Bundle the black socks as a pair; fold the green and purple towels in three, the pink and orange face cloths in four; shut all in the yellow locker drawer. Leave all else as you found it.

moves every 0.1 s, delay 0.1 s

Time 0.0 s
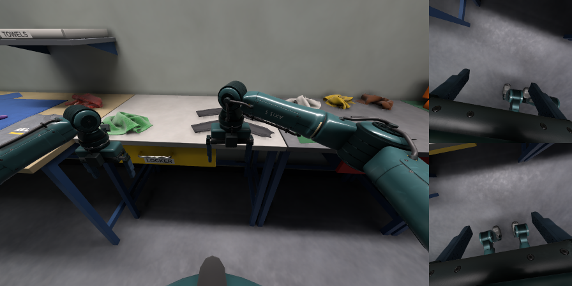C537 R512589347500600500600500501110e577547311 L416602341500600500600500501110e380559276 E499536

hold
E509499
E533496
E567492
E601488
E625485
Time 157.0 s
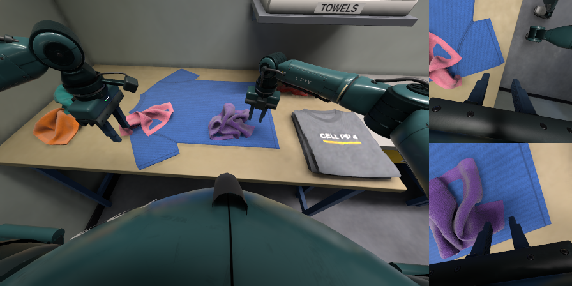C552 R541611367497600501597503474031e587548305 L436582323500600500493500400041e376538279 E504552

R503503504500481501500
R503502504501480501500
R502503504501481500500
R501505503500481500500
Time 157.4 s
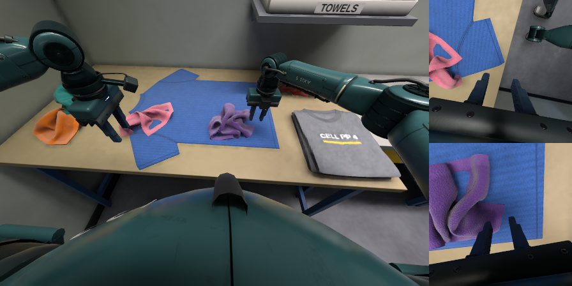C552 R543612369496600501600504502031e586548306 L436582323500600500493500400041e376538279 E504552

R500511502500481501500
R500517502500481501500
R500521502500481501500
R500521503500482500500
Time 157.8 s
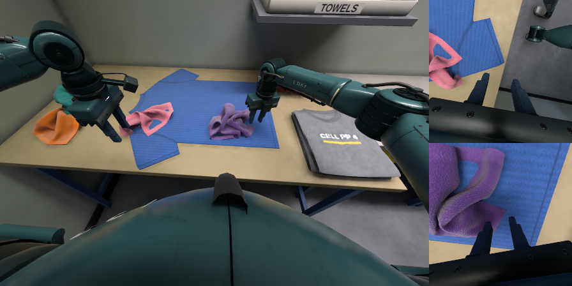C552 R543617370495600499596505529031e584550306 L436582323500600500493500400041e375538279 E504552

R501514501500488500500
R500506500
R500500500
hold
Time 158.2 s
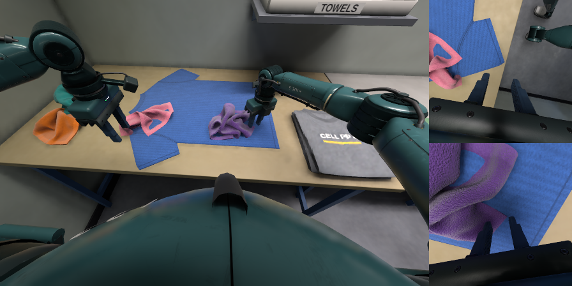C552 R543622370495600499590505542031e582553306 L436582323500600500493500400041e376538279 E504552

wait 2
R499503501499502500500
R499506502499503500500
R498508502499504500500
R499507502500504500500
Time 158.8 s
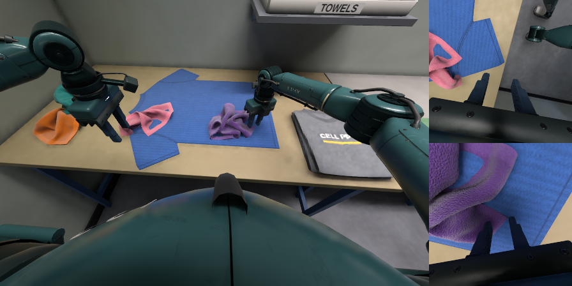C552 R542623370495600498591505540031e580554307 L436582323500600500493500400041e376538279 E504552

R499505501500503500500
R500502501
hold
hold
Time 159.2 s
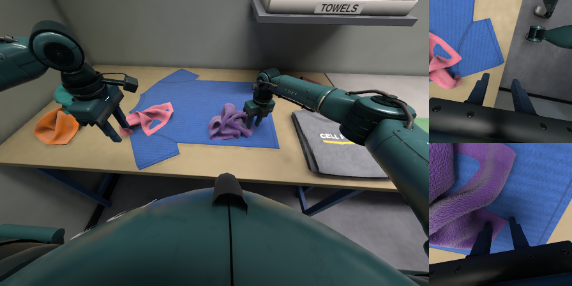C552 R542625371495600498593505536031e579555307 L436582323500600500493500400041e376538279 E504552

hold
R500501500
hold
R500502500
R500502500
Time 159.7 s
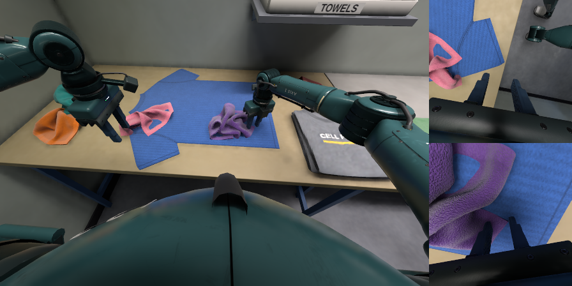C552 R542625371495600498593505536031e579555307 L436582323500600500493500400041e376538279 E504552

R500503500
R500503500
hold
R500502500
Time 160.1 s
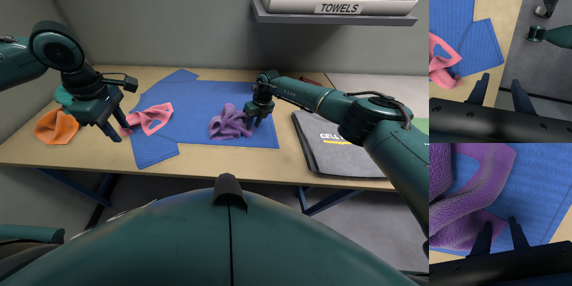C552 R542626371495600498593505536031e579555307 L436582323500600500493500400041e376538279 E504552

R499502500
R499503500
R500503500
hold
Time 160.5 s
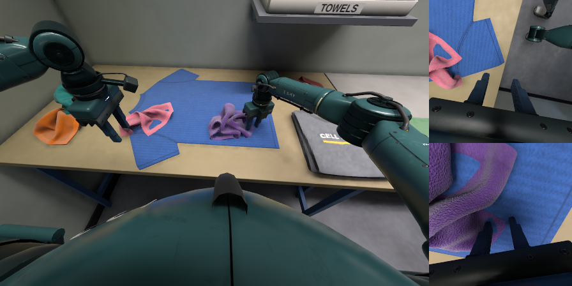C552 R542627371495600498593505536031e578556307 L436582323500600500493500400041e376538279 E504552

hold
hold
hold
R500503500
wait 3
R500504500500500500490
hold
hold
R501503499499500500497
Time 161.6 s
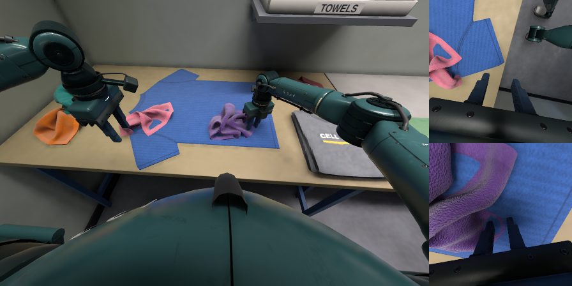C552 R542627371495600498593505536021e578556307 L436582323500600500493500400041e376538279 E504552

hold
R501504499
R500504499500500499491
R501504499500500499491
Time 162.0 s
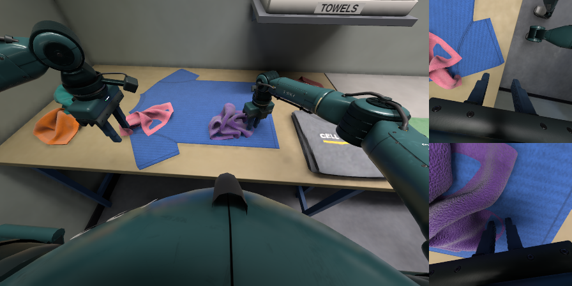C552 R542627371495600498593506537018e578556307 L436582323500600500493500400041e376538279 E504552

R501504500500500500495
R501504500500500500495
hold
hold
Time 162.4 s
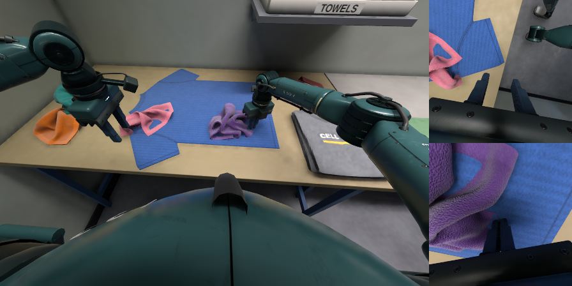C552 R542627371495600498593505537003e578556307 L436582323500600500493500400041e376538279 E504552

hold
R501503499
hold
R501504500
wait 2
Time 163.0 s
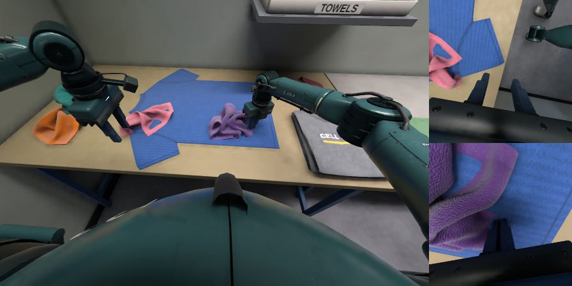C552 R542627371495600498593505537003e578556307 L436582323500600500493500400041e376538279 E504552

hold
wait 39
R499493498500505499500
R498484496500510498500
R497478496500513497500
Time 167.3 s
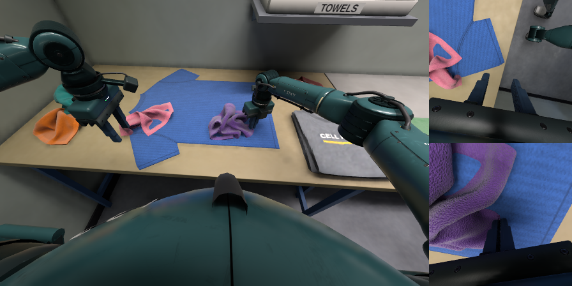C553 R541625371496600498594505532003e579555307 L436582323500600500493500400041e376538279 E504552

R497477496500513497500
R496476497501513497500
R497478497501512498500
R499486498500508499500
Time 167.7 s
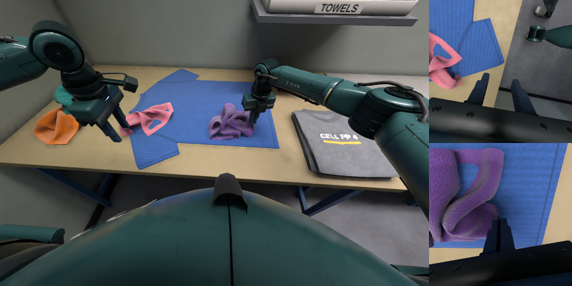C552 R540615369500600500599500514003e581550307 L436582323500600500493500400041e376538279 E504552

hold
hold
R499501500
hold
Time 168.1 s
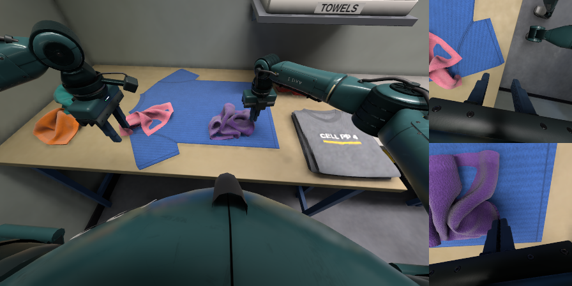C553 R540613369500600499600500509003e582548307 L436582323500600500493500400041e376538279 E504552

hold
R499498500500501500500
R495486498501507501500
R490473496501514503500
R488466495501518504500
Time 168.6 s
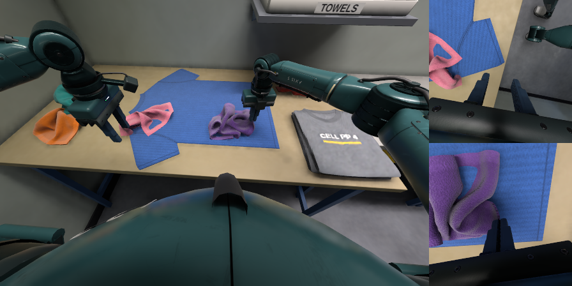C553 R539611368500600500600501506003e582548307 L436582323500600500493500400041e376538279 E504552

R487466495501518504500
R487466495502518504500
R488467495502519504500
R489467495501519504500
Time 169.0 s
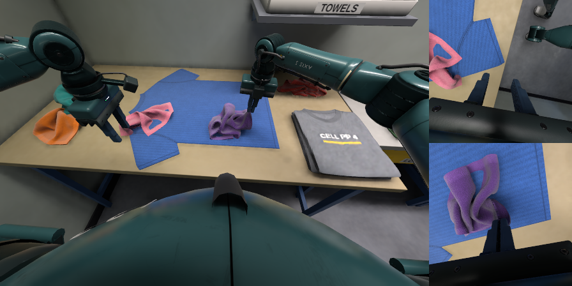C553 R534597366494600503598506481003e585542307 L436582323500600500493500400041e376538279 E504552

R489467495501518504500
R490467494501518504500
R491468494501518504500
R491468494501518504500
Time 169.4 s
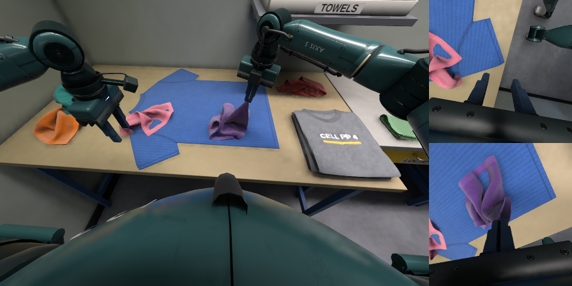C553 R529583364490599507589512456003e587536306 L436582323500600500493500400041e376538279 E504552

R492468495502518504500
R493468495505517504500
R494468495507516504500
R494468496508516504500
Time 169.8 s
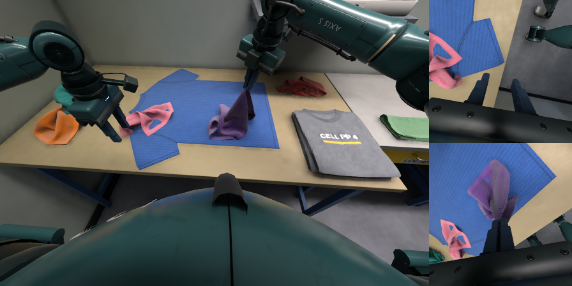C553 R526570362487598514574519435003e589531305 L436582323500600500493500400041e376538279 E504552

R494468496508516504500
R494468496509516504500
R495469495509516504500
R495468494509517504500
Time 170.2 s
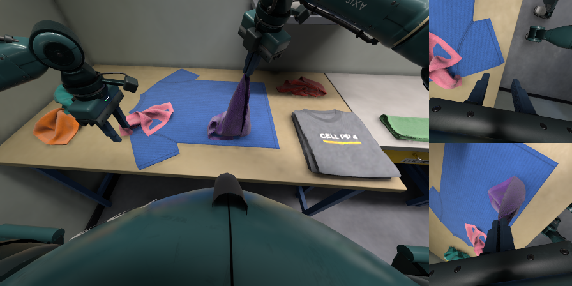C552 R523557360486595529556531423003e591525303 L436582323500600500493500400041e376538279 E504552

R496469494508516504500
R496468495508516504500
R496469494509516504500
R497469494509516503500
